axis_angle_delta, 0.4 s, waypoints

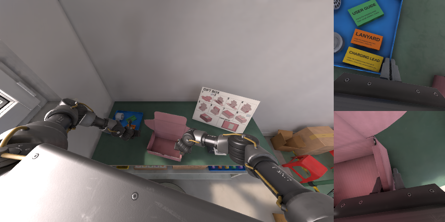R 437 1 800, 23 2 -97, 4 -100 -2, 22. L 470 386 801, 49 9 -87, 18 -98 -1, 3. Base. Camera 118 21 1626, 60 18 -78, 29 -96 0

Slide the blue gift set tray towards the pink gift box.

right position: 0.2 0.0 -1.5; rotation: -0.25 -0.97 -0.07 1.7
left position: -3.6 -3.6 -0.3; rotation: -0.13 0.43 -0.89 2.2; gripper: 0.0
base: 0.0 0.0 0.0
